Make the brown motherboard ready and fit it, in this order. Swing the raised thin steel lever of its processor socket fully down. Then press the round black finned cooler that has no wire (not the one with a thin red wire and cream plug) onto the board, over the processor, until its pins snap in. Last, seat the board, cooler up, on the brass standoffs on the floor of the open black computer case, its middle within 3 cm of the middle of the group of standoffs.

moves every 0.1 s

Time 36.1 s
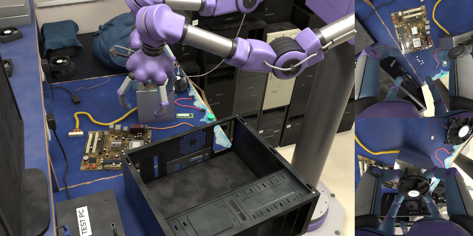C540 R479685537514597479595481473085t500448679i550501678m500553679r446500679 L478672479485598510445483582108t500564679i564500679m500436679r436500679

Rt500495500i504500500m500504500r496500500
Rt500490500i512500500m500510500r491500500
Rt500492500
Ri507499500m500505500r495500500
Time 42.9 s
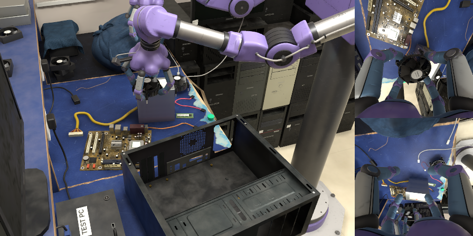C540 R470670586493598480582495443104t500438679i562500678m500562678r438500679 L476683511490598519406484530080t500551678i551500678m500452678r450500678

L495513483500482500500
L495519486501482500500
L495522488502482501500i464499485r535499485
L494521488502482501500
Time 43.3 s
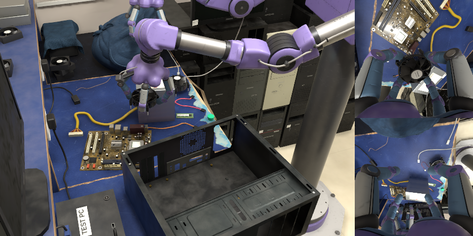C540 R470670587493598480582495443104t500438679i562500678m500562678r438500679 L473691505485597517401484503079t500551678i551500678m500452678r450500678

L494521487501481501500
L494522487501481501500
L492524485501482501500
L490526481501482501500
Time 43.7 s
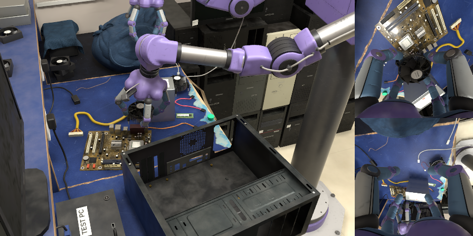C540 R470670586493598480582495443104t500438679i562500678m500562678r438500679 L470701499480597514404484476079t500551678i551500678m500452678r450499678

L489528478501483500500
L490527478500485500500
L492524484500489501500
L495522491500493501500
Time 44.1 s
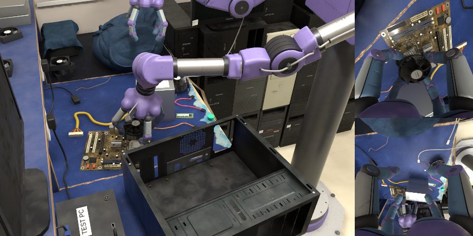C540 R470670586493598480582495443104t500438679i562500678m500562678r438500679 L466713491477597511411484457079t500551678i551500678m500452678r450499678

L498520496
L499518499
L499510500
hold
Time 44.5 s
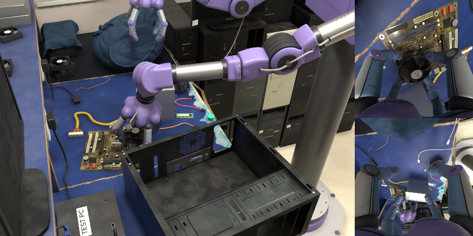C540 R470670586493598480582495443104t500438679i562500678m500562678r438500679 L465719490477597510412484456079t500551678i551500678m500452678r450499678

L500499500
hold
L500500500
L500502500
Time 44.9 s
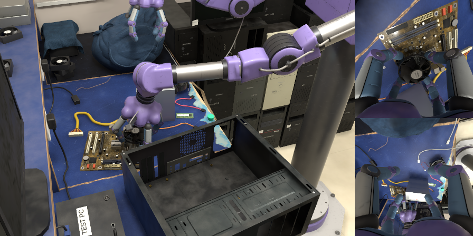C540 R470670586493598480582495443104t500438679i562500678m500562678r438500679 L466719490477597510412484456079t500551678i551500678m500452678r450499678

L500504500500500499500
L500505500i463498485m501535485r535499486
L500503500
L500503500
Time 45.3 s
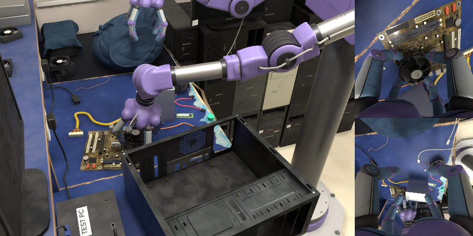C540 R470670587493598480582495443104t500438679i562500678m500562678r438500679 L466721490478597510412485456079t500551678i551499678m500452678r450499678

L499502500
L500502500
L500502500
L500503500
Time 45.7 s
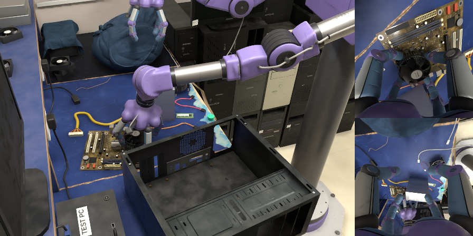C540 R470670586493598480582495443104t500438679i562500678m500562678r438500679 L465723490478597510412485456079t500551678i551499678m500452678r450499678

L500502500
hold
hold
hold
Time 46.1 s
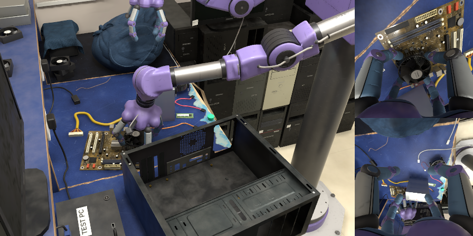C540 R470670586493598480582495443104t500438679i562500678m500562678r438500679 L466723490478597510412485456079t500551678i551499678m500452678r450499678

L500502500t500467486i450498474m502548475r548499476
L501502500t500464484i446498471m502552471r552499472
L502504500t500464483i446499470m501552470r553500471
L503507500
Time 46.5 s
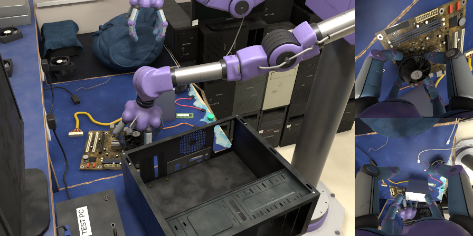C540 R470670587493598480582495443104t500438679i562500678m500562678r438500679 L466723490478597510412484456078t500550678i550499678m500452678r450499678

L503510500m502553470r553500471
L504512500
L506514500t500465484
L507517500i447501472m501552471r553501471
